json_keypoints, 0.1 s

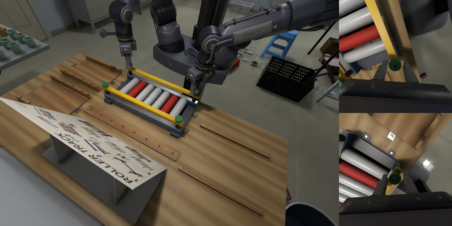R 379 -204 913, 0 0 -100, -77 -64 0, 38. L 369 158 914, 0 0 -100, -91 41 0, 38. Camera 878 279 1372, -57 -27 -77, -50 86 7
{"right": {"points": [378.9, -204.4, 1033.4, 401.0, -185.9, 913.4, 356.2, -222.8, 913.5]}, "left": {"points": [369.0, 157.7, 1034.4, 342.6, 169.5, 914.4, 395.8, 145.9, 914.5]}}

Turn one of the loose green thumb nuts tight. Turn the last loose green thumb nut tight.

{"right": {"points": [379.3, -204.8, 1033.9, 389.3, -177.8, 913.8, 368.5, -232.0, 913.9]}, "left": {"points": [369.5, 157.0, 1034.8, 340.6, 154.0, 914.8, 398.4, 160.2, 914.8]}}
